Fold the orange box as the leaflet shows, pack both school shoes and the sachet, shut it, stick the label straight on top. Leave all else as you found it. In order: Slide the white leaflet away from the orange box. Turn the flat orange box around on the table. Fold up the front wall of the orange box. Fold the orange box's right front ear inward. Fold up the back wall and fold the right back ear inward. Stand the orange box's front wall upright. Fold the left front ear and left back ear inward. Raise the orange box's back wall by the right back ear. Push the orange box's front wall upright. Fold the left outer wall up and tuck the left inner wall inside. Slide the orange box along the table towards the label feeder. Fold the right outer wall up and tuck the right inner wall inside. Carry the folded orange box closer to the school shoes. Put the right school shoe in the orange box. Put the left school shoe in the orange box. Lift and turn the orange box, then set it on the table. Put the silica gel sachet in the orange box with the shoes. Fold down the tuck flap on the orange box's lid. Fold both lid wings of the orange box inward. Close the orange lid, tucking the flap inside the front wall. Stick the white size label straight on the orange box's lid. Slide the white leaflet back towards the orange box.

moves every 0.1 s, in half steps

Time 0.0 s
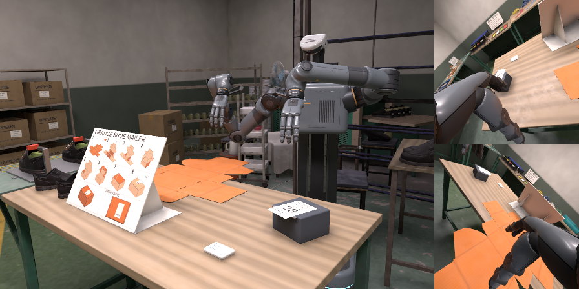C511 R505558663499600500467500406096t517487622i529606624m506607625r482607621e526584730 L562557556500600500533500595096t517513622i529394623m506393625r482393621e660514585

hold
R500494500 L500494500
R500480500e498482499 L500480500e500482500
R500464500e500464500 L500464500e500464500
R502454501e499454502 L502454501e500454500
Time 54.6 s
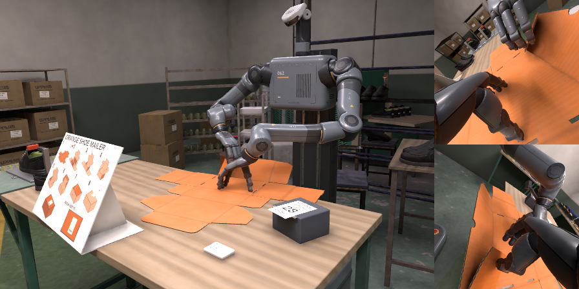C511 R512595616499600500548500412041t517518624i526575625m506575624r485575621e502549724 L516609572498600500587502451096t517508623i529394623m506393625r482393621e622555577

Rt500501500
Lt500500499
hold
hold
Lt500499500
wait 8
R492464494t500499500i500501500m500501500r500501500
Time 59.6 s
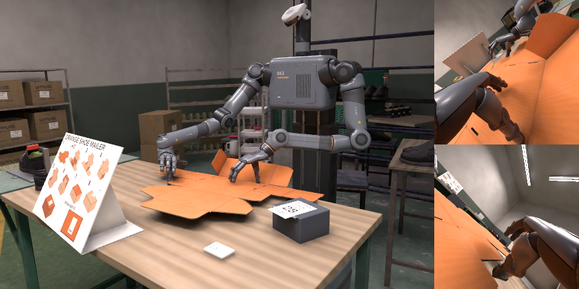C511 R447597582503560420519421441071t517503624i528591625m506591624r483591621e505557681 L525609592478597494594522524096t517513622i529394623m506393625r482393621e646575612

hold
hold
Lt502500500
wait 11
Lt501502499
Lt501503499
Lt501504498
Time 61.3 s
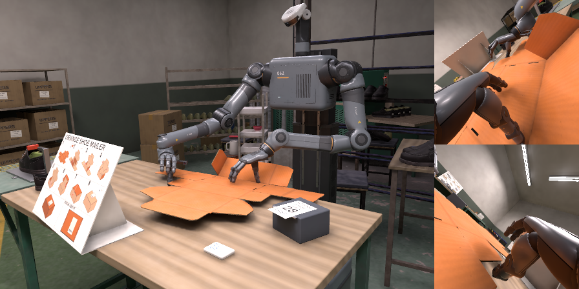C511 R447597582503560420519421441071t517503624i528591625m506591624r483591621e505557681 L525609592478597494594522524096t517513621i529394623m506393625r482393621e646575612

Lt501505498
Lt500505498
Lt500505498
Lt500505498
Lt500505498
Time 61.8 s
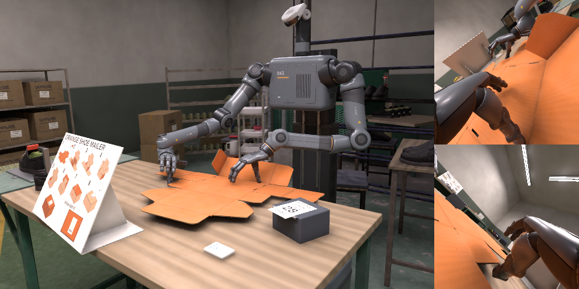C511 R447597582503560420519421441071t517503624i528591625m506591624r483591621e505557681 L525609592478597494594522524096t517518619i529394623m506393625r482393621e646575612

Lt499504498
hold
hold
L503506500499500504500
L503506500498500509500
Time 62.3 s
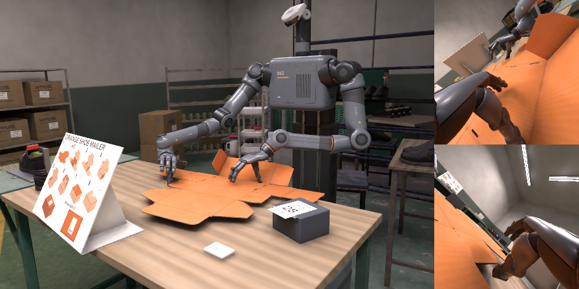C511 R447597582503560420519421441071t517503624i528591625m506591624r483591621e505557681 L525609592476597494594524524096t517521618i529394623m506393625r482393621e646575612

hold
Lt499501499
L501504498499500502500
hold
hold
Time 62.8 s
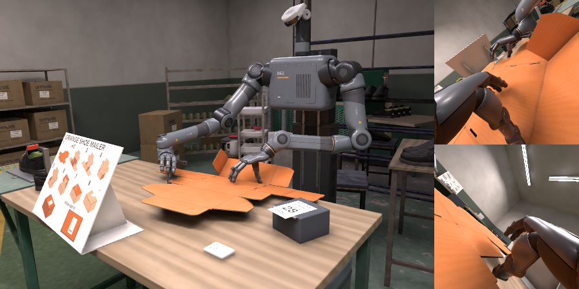C511 R447597582503560420519421441071t517503624i528591625m506591624r483591621e505557681 L525609592475596493593526524096t516522617i529394623m506393625r482393621e647575613

Lt499500500
R504500498
R520502488 Lt499499501
R538506474
R543506470 Lt499498501
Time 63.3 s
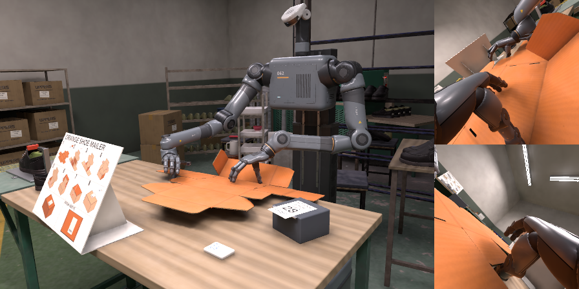C511 R452598578503561421519422441072t517503624i528591625m506591624r483591621e507559682 L525609592475597493593526524096t516522618i529394623m506393625r482393621e647575613

R535502474
R524500483 L501502498502502494500
R515500491 L498502499505502484500t500496501
R508500493498502499500t501500500 L496504499506500476500t500496502
R505498494 L497504500508500471500t501496502
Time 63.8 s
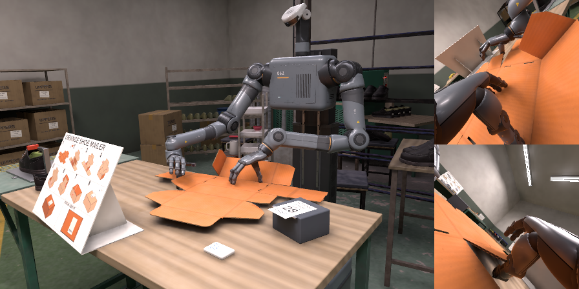C511 R457598574503560420518421441072t516502624i528591625m506591624r483591621e511562682 L525610591488599497596513525096t515519619i529394623m506392624r482393621e643575610

R504496495 L497506500506500472500t501496502
R504494495502500501500 L497506500506502476500
R507490498509492507500 L499506502505502484500m500502501
R510486497519482512500t501501500 L500510500504500488500t501497501
R516482492530472521500 Lt501497501
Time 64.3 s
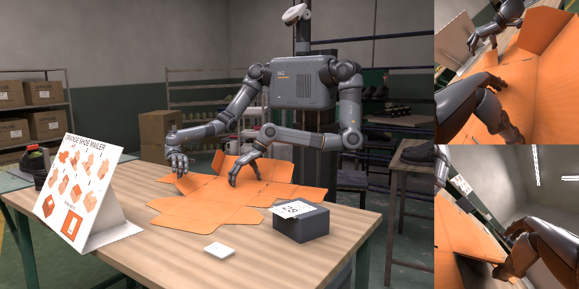C511 R460596574506568427529428436073t517502623i528591625m506591624r483591621e509561682 L525609591502600500597498525096t517515621i529394623m506391624r482393621e635574605

R523482487535468530500e458466502 L502512501m500503501
R534484483537468537500 Lt500499501
R542486479538468539500 Lm500503502
R544490479536468541500 Lm500503502
R543498480534470544500t500502500
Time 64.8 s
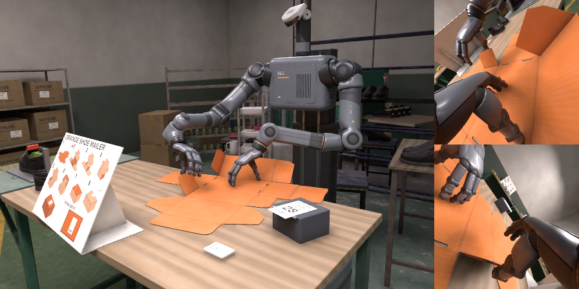C511 R470593570495589455568470433073t517501623i528591625m506591624r483591621e500552681 L525609591502600500597498525096t517513622i529394623m506392624r482393621e635574605

R544506483531470545500 Lm500504502
R542510485529470541500
R526508490520480526500t500502501
R509504495
hold
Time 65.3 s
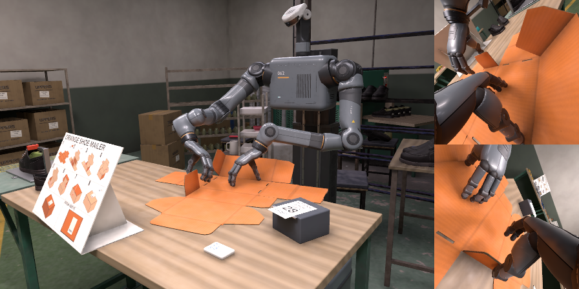C511 R476595568479593469582500443072t517502624i528591625m506591624r483591621e498548675 L525609591502600500597498525096t517513622i529394623m506392625r482393621e635574605

R500502500500500500500t500502500 Lm500505501
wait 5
R500502497t500501500
hold
hold
Lm500505502
hold
R498502499500498500500t500501500i500495500m500495500r500496500
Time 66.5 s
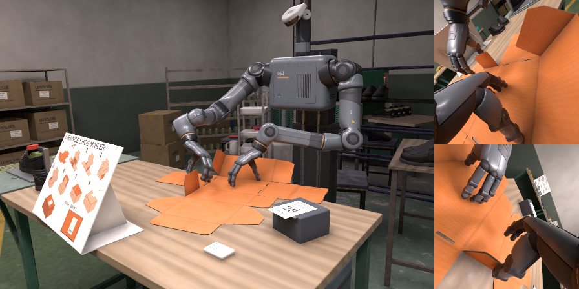C511 R476595568478593469582500443072t517503624i528591625m506591624r483591621e498548675 L525609591502600500597498525096t517513622i529394623m506392625r482393621e635574605

R496502499502496501500t499500500
R493504499500494503500t499500500i500495500m500495500r500496500 Lm500506501
R492504501502494504500t499500500i500495500m500495500r500495500
R492504501502494504500t500501500i500495500m500495500
R493502499503494502500t501500500i500495500m500495500r500495500
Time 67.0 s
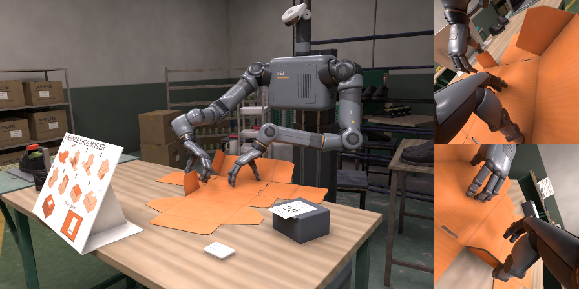C511 R475596568478592469585503447064t516502623i527583625m506583625r484584621e498547674 L525609591502600500597498525096t517513622i529394623m506393624r482393621e635574605

R493502499503494502500i500495500m500495500r500495500 Lm500506502
R493502499502494504500i500495500m500495500r500495500
R496502499502494504500t500501500i500495500m500495500r500495500
R496502499502494504500i500495500m500495500r500495500
R496502499502494501500i500495500m500495500r500495500
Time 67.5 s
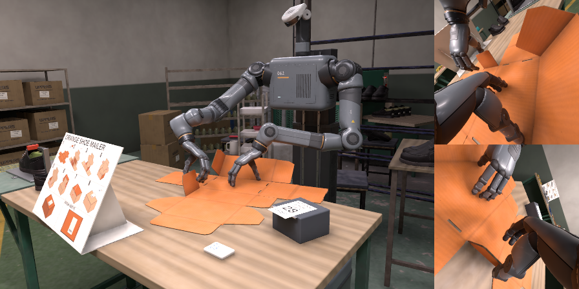C511 R473596568476592470587507452057t517502623i526575625m506576625r485577621e497545671 L525609591502600500597498525096t517513622i529394623m506393624r482393621e635574605

R497502500502494501500i500495500m500495500r500495500
R498502499502496504500i500495500m500495500r500494500
Ri500495500m500495500r501494500
R498500499500498500500i500495500m500495500r500494500
Ri500495500m500495500r501494500
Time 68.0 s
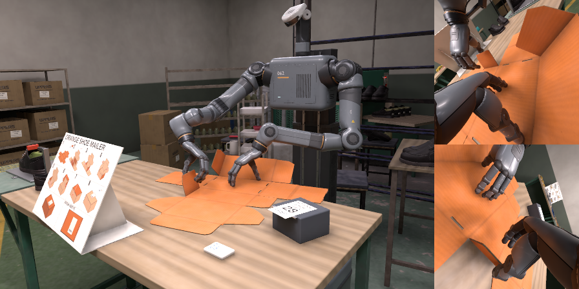C511 R473596568476592470589509455049t517502623i525567625m506568625r486568621e497544670 L525609591502600500597498525096t517513622i529394623m506392624r482393621e635574605

Ri500495500m500495500r501494500 Lm500507502
R500502500i499495500m500495500r501494500
Ri499495500m500495500r501494500
Ri499494500m500495500r501494500
Ri499494500m500495500r501494500
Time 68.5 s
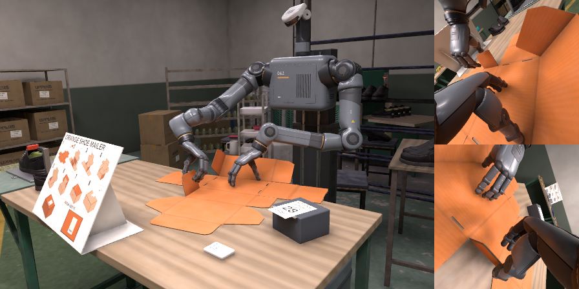C511 R473596568476592470589509455041t517502623i525560625m506560625r486559621e497544670 L524609591502600500597498525096t517513622i529394623m506393625r482393621e635574605

Ri499494500m500495500r501494500
Ri499494500m500495500r500495499
Rm500495500
Rt500510500i500497498m500499499r500496500
Rt500519500i500494497m500498498 Lm500507501
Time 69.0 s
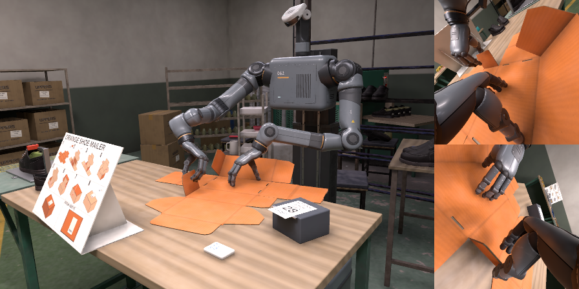C511 R473596568476592470589509455032t517504623i524551625m506553625r487552621e497544670 L524609591502600500597498525096t517513622i529394623m506393625r482393621e635574605

Rt501527498i499490495m500497497
Rt502525496i499490495m500496497
Rt502521495i499492496m500495498
Rt502517495i499491497m500490499r500498500
Ri499490497
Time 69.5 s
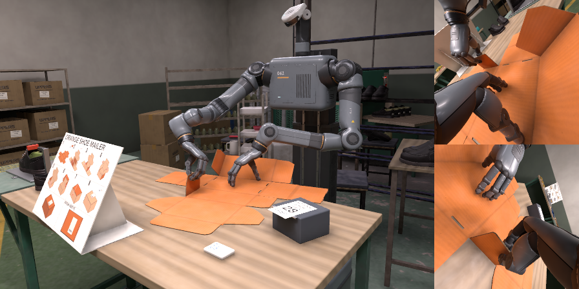C511 R473596568476592470589509455000t517528621i523543621m506546621r487549621e497544670 L524609591502600500597498525096t517513622i529394623m506393624r482393621e635574605

Rt502515496i499489496
Rt502519495 Lm500507502
Rt502521494
hold
L503516502
L503518502
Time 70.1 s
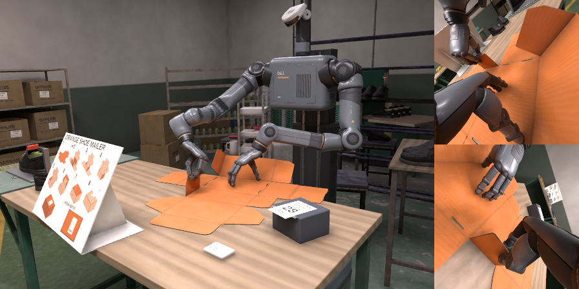C511 R473596568476592470589509455000t517528622i523542622m506543622r487548621e497544671 L524609591502600500597498525096t517513622i529394623m506393624r482393621e635574605

R503496502502502501500 L504520501
R513484513504506508500
R522474524504510511500 Lm500507503
R527472534505514509500i499489494 Lm500506503
R530474536505518506500
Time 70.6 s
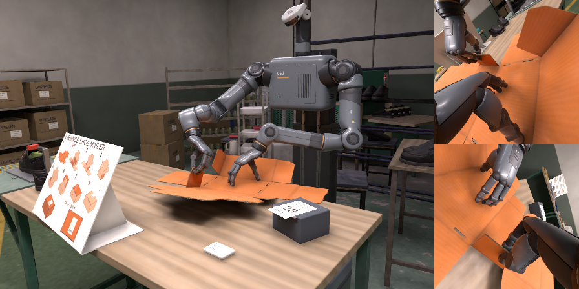C511 R478591575467591476584516448000t516529622i523543622m506543622r487547621e496546679 L524609592501600500597499524096t517513622i529394623m506395625r482393621e635574605

R532478537502520504500 Lm500504502
R531484542500518500500
R528492545498516493500 Lm500502501
R526498545496512489500 Lm500501501
R521504544494508488500
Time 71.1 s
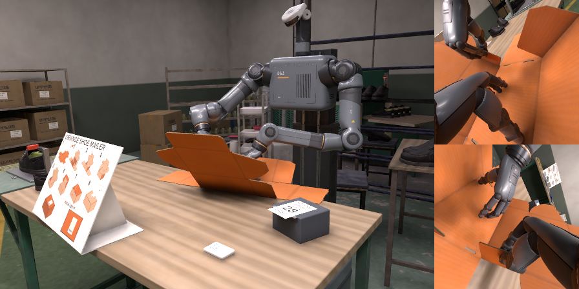C511 R485589586467592478576512436000t515529622i523543622m506544622r487547621e497551694 L524609592501600500597499524096t517513622i529394623m506396625r482393621e635574605

R514512544493498487500 Lm500500501
R505518542493484487500t505519494i499487493m500496498 Lm500499501
R500522536493470489500
R499524530493458492500 Lm500499501
R503528522495448494500 Lm500499501
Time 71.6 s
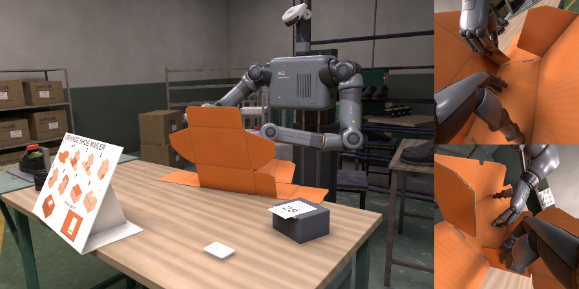C511 R487592596481592465590502457000t516529622i523543622m506543622r487547621e497551704 L525609592501600500597499524096t517513622i529394623m506395625r482393621e635574605

R506530515495442496500 Lm500499501
R507526508497450498500 Lm500499501
R503520500500472497500i499484491m500499499 Lm500498501
hold
Ri499482490m500501500
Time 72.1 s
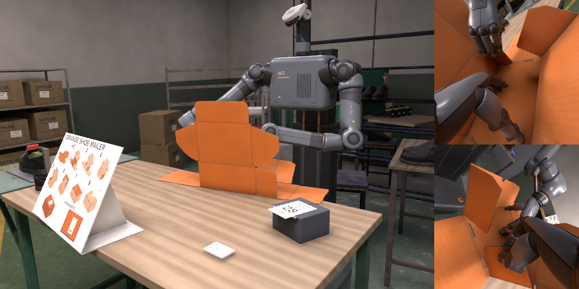C511 R489595598492591459598501483000t519529622i523546623m506541621r487547621e496550700 L525609592501600499597499524096t517513622i529394623m506394625r482393621e635574605

hold
Rt500517495i499483491m500499500 L501504496505500491500m500498501
R498512493 L501468496
L503426502502504497500m500499500
L512392520499512507500m500500499
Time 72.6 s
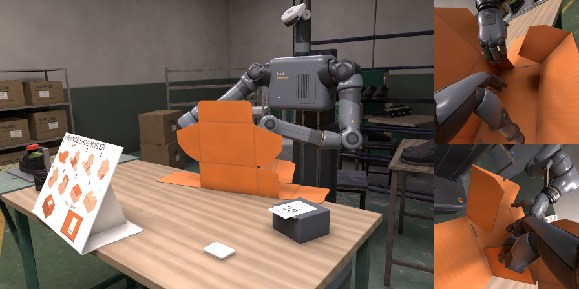C511 R488595597493591460599500483000t519529622i523545623m506541622r487547621e496550700 L526599593503600501598497522096t517513622i529394623m506392626r482393621e634573604

Ri499482490m500498499 L525396540497520513500m500501499
L530430559497524513500
L530466579500526510500
L527488602501528508500
L525498618501528506500
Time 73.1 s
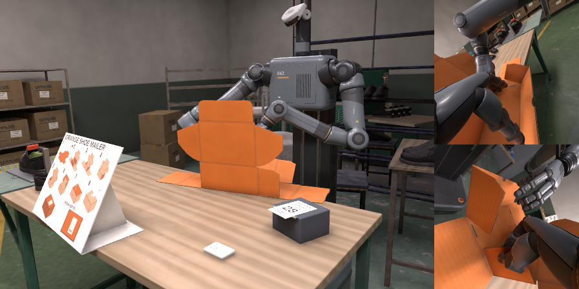C511 R489595597493591460599500483000t518529622i523545623m506541621r487547621e496550700 L533585614492600500600508498096t517513622i529394623m506393625r482393621e641574606

L523504624500528503500
L518508620500528503500
L509512606501526506500
L499524586502522507500
L487544563504518505500
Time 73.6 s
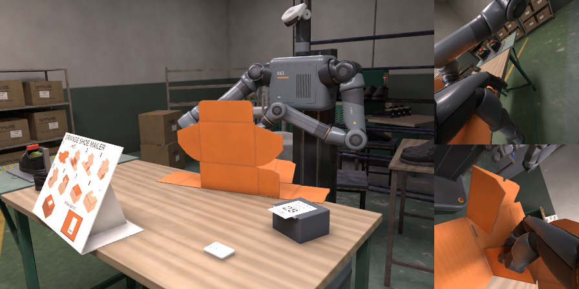C511 R489595597493591460599500483000t518529622i523545623m506541621r487547621e496550700 L535590643488599502596512475096t517513622i529394623m506393625r482393621e644575611

L475548532502512504500
Rt500517495i499482490m500499499 L469538491
L467522464502502501500
L468510453
L471502452
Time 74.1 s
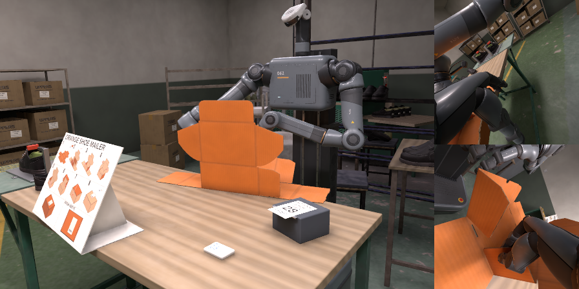C511 R489596597493591460599500483000t518529622i523544623m506541621r487547621e496550700 L527597638487599504595514471096t517513622i529394623m506393625r482393621e640575608

L473500454
L474500452
L475500450
L484500459
L492502478
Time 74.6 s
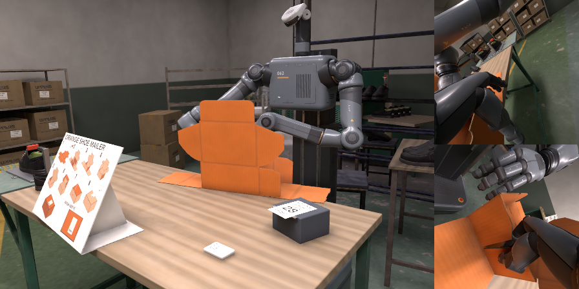C511 R488596597493591460599500483000t518529622i523544623m506541621r487547621e496550700 L521597626487599504595514471096t517513622i529394623m506393625r482393621e635573602

L498500493
Rt500517495i499481489m500499500 Lr500501499
hold
hold
Lr500499500
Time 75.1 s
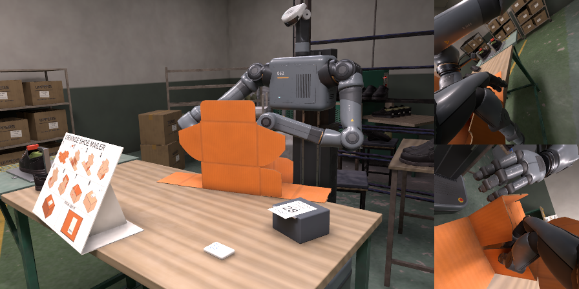C511 R489596597493591460599500483000t517528622i523544622m506542622r487547621e496550700 L521597626487599504595514471096t517513622i529394623m506393625r482394621e635572602

L502500501
Lr500499500
Lr500499500
hold
Lr500499500
hold
L498500496
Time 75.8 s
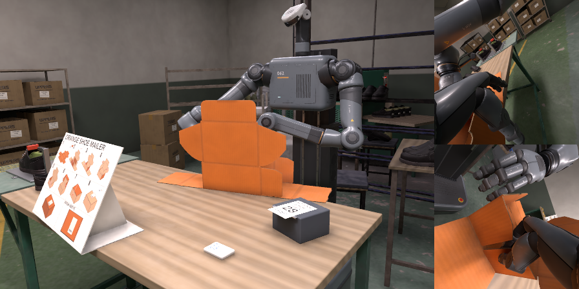C511 R489596597493591460599500483000t517528622i523543622m506542622r487547621e496550700 L521597626487599504595514471096t517513622i529394623m506393625r482393621e635572602

L498500493
L495500491
L495500491
hold
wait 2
R500506500 L500502497
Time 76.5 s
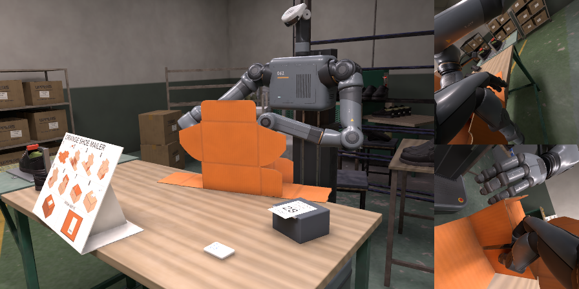C511 R489596597493591459599500483000t517528622i523543622m506542622r487547621e496550700 L521597625486599503595514471096t517513622i529394623m506393625r482393621e635572601

Re502492497 Le502490504
Re504484495 Le505482506
R501504498e505480494 L500502500e505476506
Re505484494 Le505478504
L500500500r500500501
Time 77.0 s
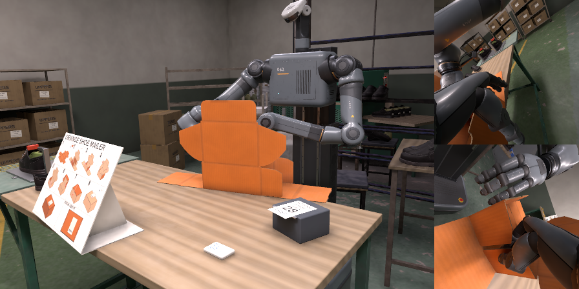C511 R488596597493591460599500483000t517528622i523543622m506542622r487547621e497546699 L521597624487599504595514471096t517513622i529394623m506393625r482393621e636568602

hold
hold
Lr500501500
hold
Rt501516496
R501504498497498500500
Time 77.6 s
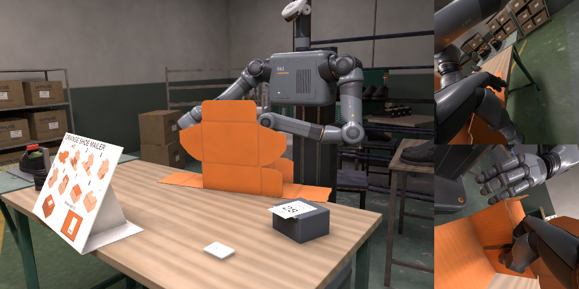C511 R489596597493591459599500483000t517528622i523543622m506542622r487547621e497546699 L521597624487599504595514471096t517513622i529394623m506393625r482393622e636567602

R503506500486500502500 Lr500500499
R503508502475502503500
R505510504469502504500
R503510502468502505500
R504510501468502505500t502518495 Lr500499500
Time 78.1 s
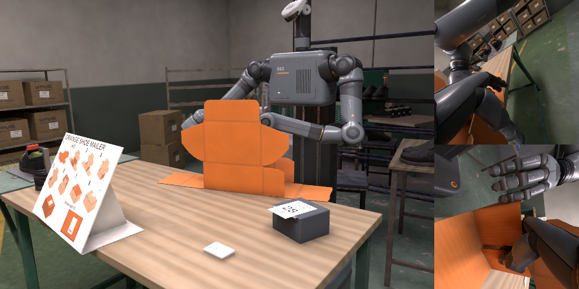C511 R489597597488578439598500482000t516527623i523542622m506542622r487547621e501550708 L521597624487599504595514471096t517513622i529394623m506393625r482394621e636567602

R504510501471502505500
Lr500499500
R500508500494500501500 Lr500499500
hold
Lr500499500
Rt502516496i499487493m500499499
R500514500t502513497i499490494m500500499
